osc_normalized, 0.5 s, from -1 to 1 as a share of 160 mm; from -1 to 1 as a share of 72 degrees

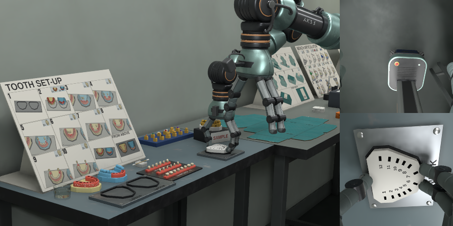R 231 -363 849, 0 1 -100, -36 93 1, 57, tips 0 -39 145, 12 35 146, -12 36 146. L 572 144 1061, 0 0 -100, 0 -100 0, 126, tips 0 75 145, 12 -74 147, -12 -74 147. Base. Camera 1363 995 1293, -56 -81 -19, -83 56 2

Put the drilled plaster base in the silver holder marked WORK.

[0.000, 0.000, 0.000, 0.000, 0.000, 0.000, -0.05, 0.000, -0.129, 0.018, 0.000, 0.106, 0.013, 0.000, 0.103, 0.014, 0.000, 0.000, 0.000, 0.000, 0.000, 0.000, -1.00, 0.000, 0.000, 0.000, 0.000, 0.000, 0.000, 0.000, 0.000, 0.000, 0.000, 0.000, 0.000]
